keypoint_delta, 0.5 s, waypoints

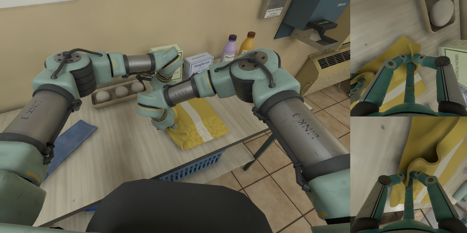R -24 552 411, 20 91 36, 88 -33 34, 4, tips 0 -11 148, 9 5 148, -7 6 148. L -83 503 544, -27 92 29, -47 -39 79, 6, tips 0 19 143, 5 3 146, -9 0 146. Base. Head 5 50. Camera 1452, 0 77 64, 100 0 0

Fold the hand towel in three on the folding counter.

R501497499462514485535489512t500533476i462478464m538477462 L500500499488490520511509481t500479489i463515465m536515468 B500500500
